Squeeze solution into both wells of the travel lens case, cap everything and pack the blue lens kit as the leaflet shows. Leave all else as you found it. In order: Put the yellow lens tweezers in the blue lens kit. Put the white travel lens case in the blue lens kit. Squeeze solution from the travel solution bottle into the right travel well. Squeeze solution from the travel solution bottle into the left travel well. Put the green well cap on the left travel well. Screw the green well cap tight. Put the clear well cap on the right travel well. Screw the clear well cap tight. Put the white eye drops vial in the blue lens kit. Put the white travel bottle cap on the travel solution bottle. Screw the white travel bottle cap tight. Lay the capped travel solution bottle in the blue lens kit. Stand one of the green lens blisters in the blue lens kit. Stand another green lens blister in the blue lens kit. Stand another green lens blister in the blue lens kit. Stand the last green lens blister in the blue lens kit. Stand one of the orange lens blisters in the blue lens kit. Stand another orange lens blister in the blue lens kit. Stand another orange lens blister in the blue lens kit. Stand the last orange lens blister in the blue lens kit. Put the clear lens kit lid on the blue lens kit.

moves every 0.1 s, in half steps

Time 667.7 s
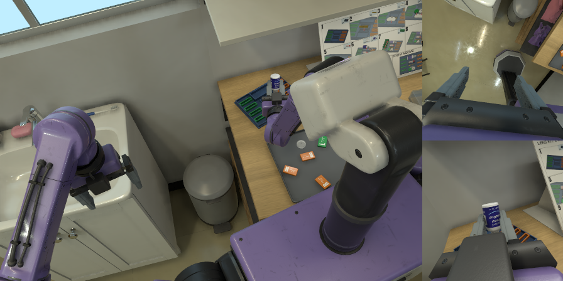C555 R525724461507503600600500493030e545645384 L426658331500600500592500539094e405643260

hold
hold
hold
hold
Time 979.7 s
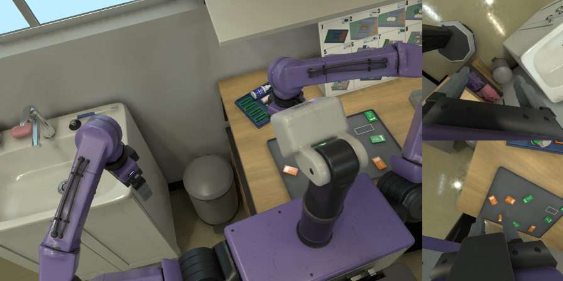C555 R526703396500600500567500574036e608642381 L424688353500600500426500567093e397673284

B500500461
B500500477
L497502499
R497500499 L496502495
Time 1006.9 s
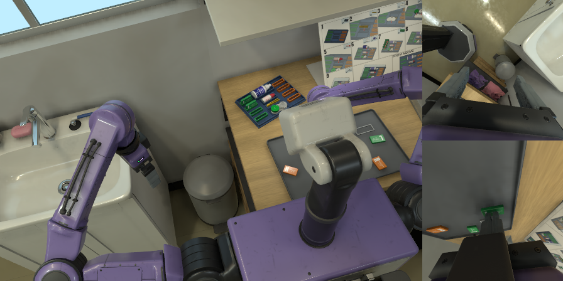C555 R581751426549586513476499597004e618660386 L429688361500600501431499573093e397674294

hold
R501506497
hold
hold
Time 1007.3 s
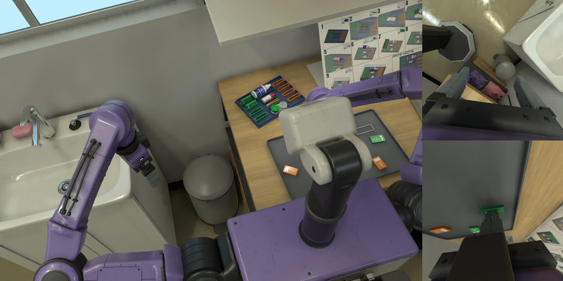C555 R581751425549586512476500597004e618660386 L429688361500600501431499573093e397674294

R501486497
R499468498500500496522
R492450502506500475500
R485446501511500453539e391450517
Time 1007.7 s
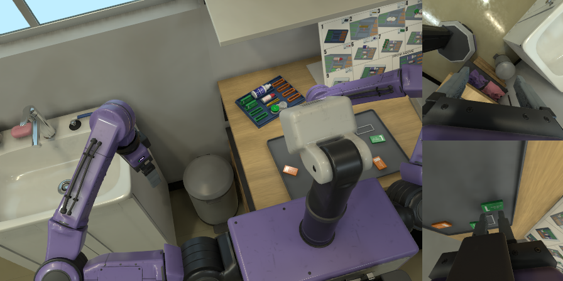C555 R581747425553584513476500597026e616657386 L429688361500600500431499573093e397674294

R476452500516500437500e347454522
R473462500516500437503
R480488501512500452500
R490508498508500474500
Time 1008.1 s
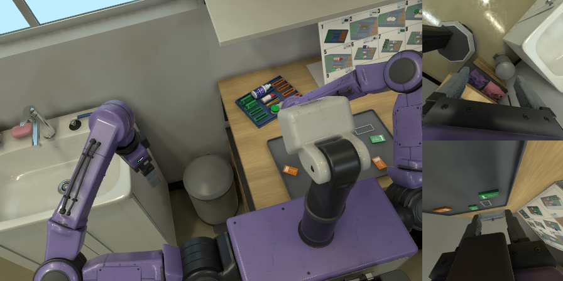C555 R576740425579558519476500597051e589650389 L428688361500600500431500573093e397673294

R499516498
R500508500501498497500
hold
R500500500
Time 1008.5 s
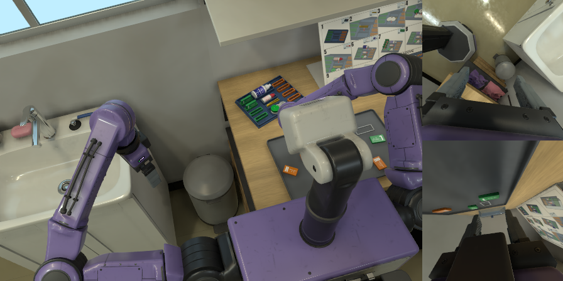C555 R576742425581554521476500597051e585652390 L429688361500600500431499573093e397673294

hold
R502504499500500500503
R504514500
R507526501500498500495
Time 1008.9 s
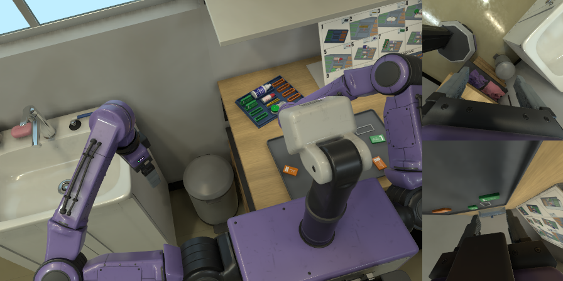C555 R576743425581554521476500597054e585652390 L429688361500600500431499573093e397673294

R510538502
R510544502e506530517
R507540501
R504530500
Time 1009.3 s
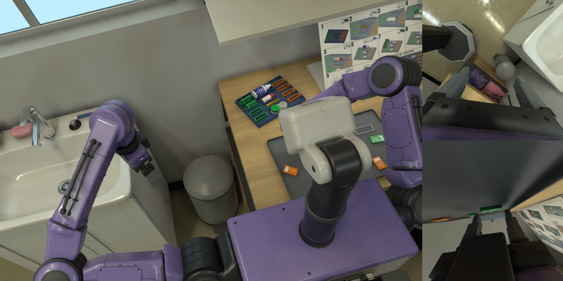C555 R578750425581554521475500597049e585657393 L429688361500600501431500573093e397674294

R500516500
hold
hold
R500500500
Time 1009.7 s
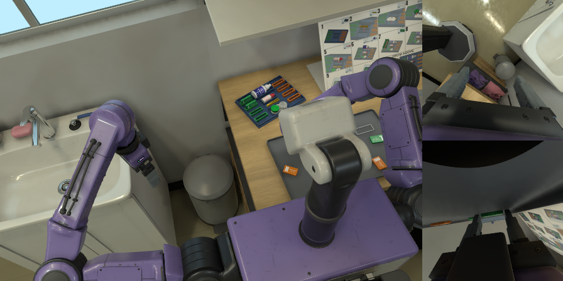C555 R578752425581554521475500597049e584658394 L429688361500600501431499573093e397674294

R502500499498500501496
hold
R500500500500500500496
hold
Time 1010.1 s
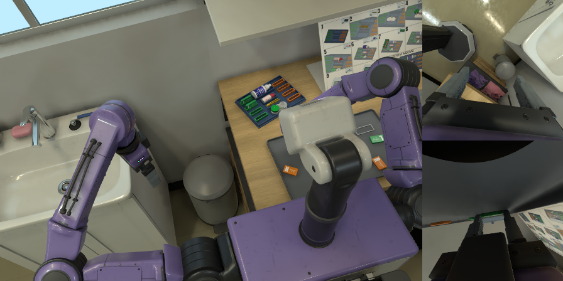C555 R578752425581554521475500597044e585658394 L429688361500600500431499573093e397674294

hold
hold
R500500500500500500496
hold
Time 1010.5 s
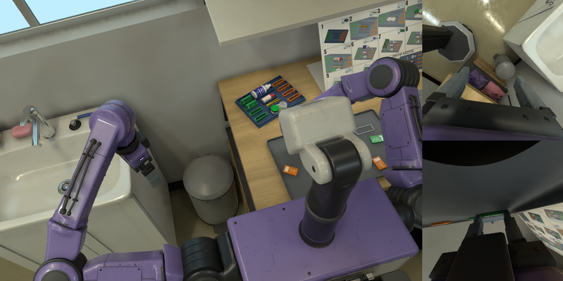C555 R578752425581554521475500597044e585658394 L429688361500600500431499573093e397674294

hold
R500478500
R495456503503502505500
R468428513515508522500e529450473
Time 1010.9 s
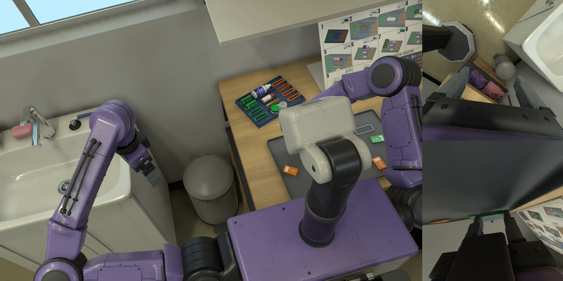C555 R578748425581555521475499597044e585656392 L429688361500600500431500573093e397674294

R439416525531514541500e537446467
R411418536541522558500e539452466
R394430542546528569500e534464473
R385454546545532576500e528482484
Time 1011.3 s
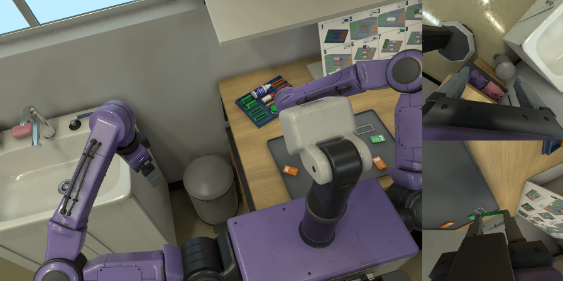C555 R566736430567570526487476596044e592647387 L429688361500600500431499573093e397674294

R381474548542536579500e522496496
R381488548537538582500e520510504
R379492549533542584500e517514507
R378496547528542586500e514520511
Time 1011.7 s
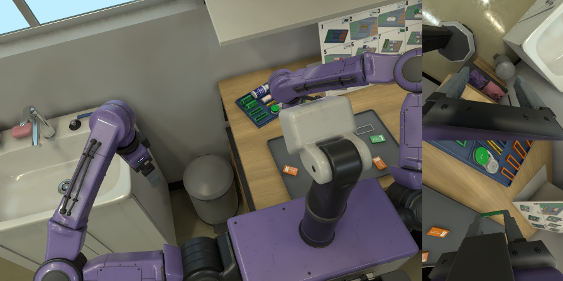C555 R542731439531588536532455583044e594647387 L429688361500600500431500573093e396674294

R378500547522542587500e510524515
R378516547515542588500e506534522
R380534546511542588500e498542528
R393554540507538579500e490550531
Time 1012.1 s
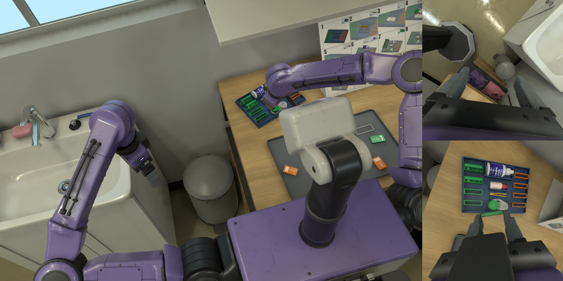C555 R521732448493590543573475564044e595653390 L429688361500600501431499573093e397674294

R410564534503530567500e488552530
R443560520501518544500
R473548508500508524500
R492530502
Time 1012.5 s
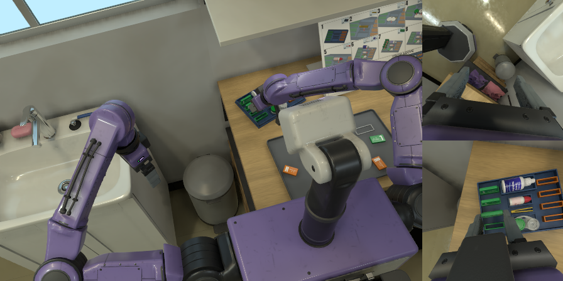C555 R508742452472584546585499553044e592660394 L429688361500600500431500573093e397674294

hold
hold
hold
hold
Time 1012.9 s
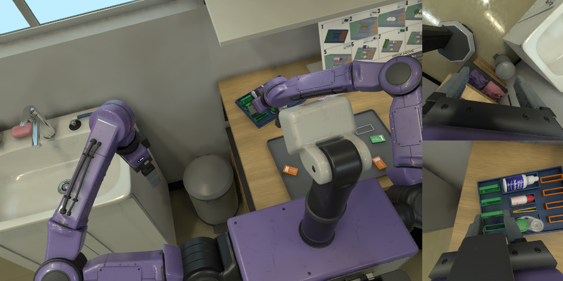C555 R508744452471584547585500553044e592661395 L429688361500600500431500573093e397674294

R502506499
R502510499501500497500
R502516499
R500518500
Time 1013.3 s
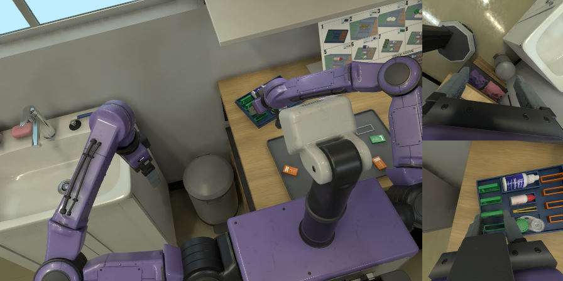C555 R508746452472584547585499553044e591661395 L429688361500600500431500573093e397674294

R500520500
R500520500
R501516497
R499510498
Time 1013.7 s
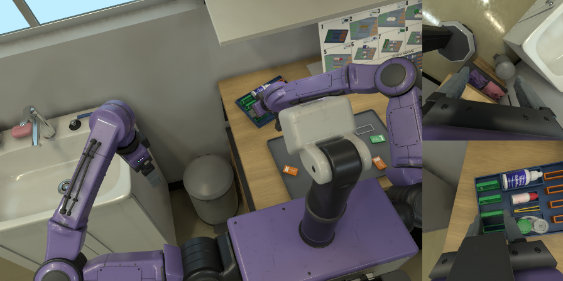C555 R508749452472584547585499553044e590662395 L429688361500600500431500573093e397674294

hold
hold
R502500499
hold
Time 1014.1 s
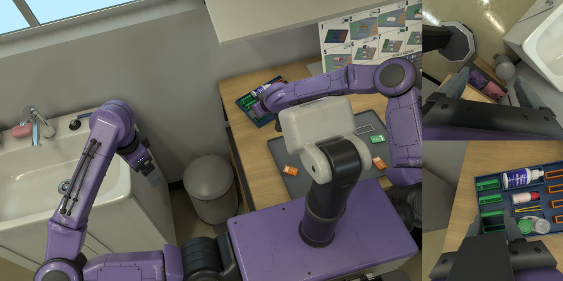C555 R508750452472584547585499553044e590662396 L429688361500600500431500573093e397674294

hold
hold
R502500499500500500515
R500500500500500500505
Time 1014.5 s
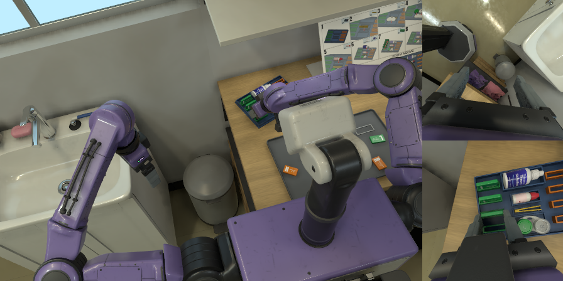C555 R508750452472584547585499552058e590662396 L429688361500600500431500573093e397674294

hold
hold
hold
hold
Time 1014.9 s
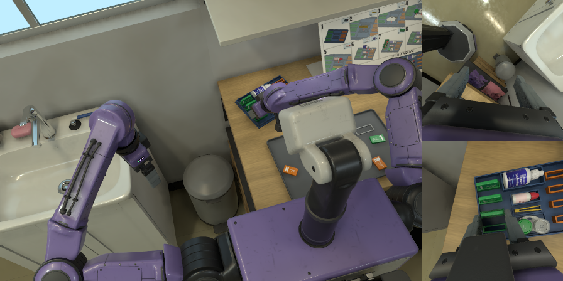C555 R508750452472584547585499553049e590662396 L429688361500600500431500573093e397674294

hold
hold
R500496500
R502480499
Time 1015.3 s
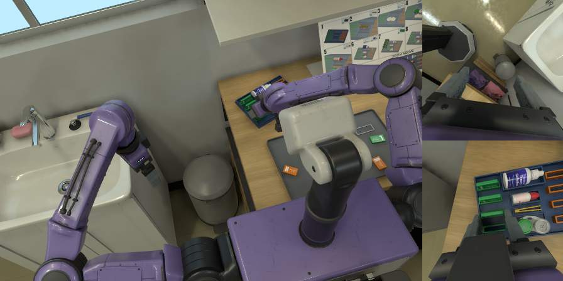C555 R508750452472584547585499553049e590662395 L429688361500600500431500573093e397674294

R507458497497502499500e519486493
R536440487483504497500e548482488
R570434475466506494505e572484483
R608450462450510493500e591494481
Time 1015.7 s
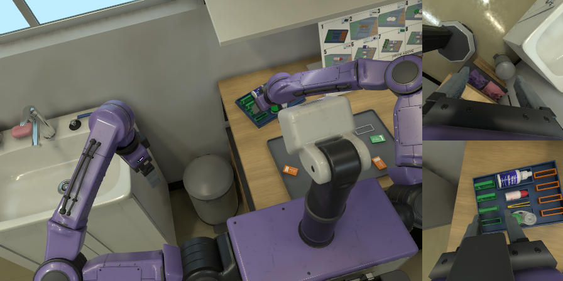C555 R514741450475588540586502550054e597659394 L428688361500600501431500573093e396673294

R629472450438512490497e591506481
R640492444432512488500e580514482
R643500443431512484500e567518483
R645502442430514483500e553516486
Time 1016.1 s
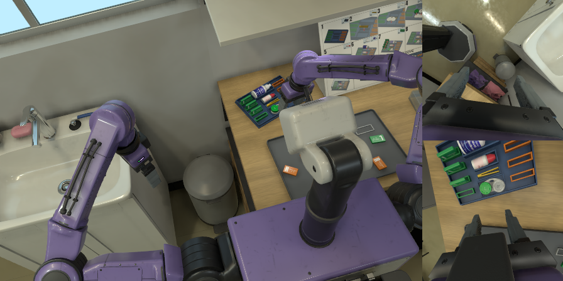C555 R538737441482598506590514541051e612661390 L429688361500600501431500573093e396674294

R645500442431514480500e542514486
R646498444432514479500e531510490
R647496445433514476503e520510495
R647494445432512475500e512508497
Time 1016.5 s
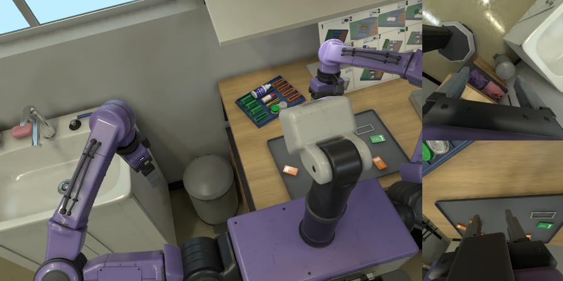C555 R564737431493594467595517526054e620663387 L429688361500600501431499573093e396674294

R647494445432512473500e503506501
R645496446433510472500e495506507
R642500450435510471500e485508511
R631512455442508472500e479514517
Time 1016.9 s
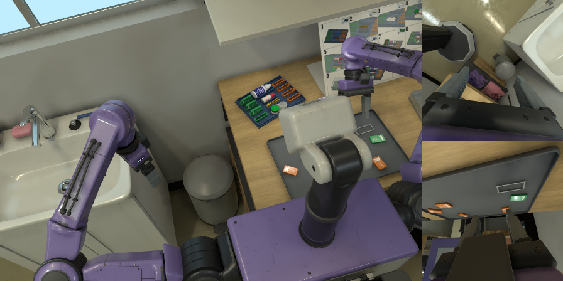C555 R589736421502573432599509513054e620664388 L429688361500600501431499573093e396673294

R611522463450504475504e475522521
R575528475467502482500
R540530487481500489497
R515522495
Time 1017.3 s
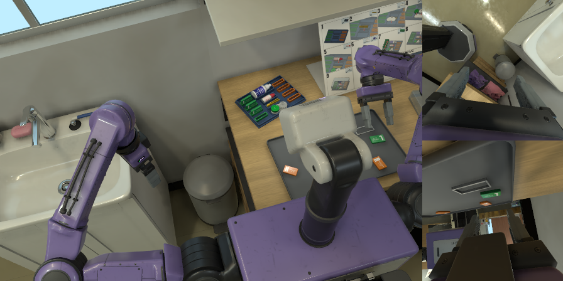C555 R605741416507555417600501509056e617668391 L429688361500600500431499573093e397673294

hold
hold
hold
hold
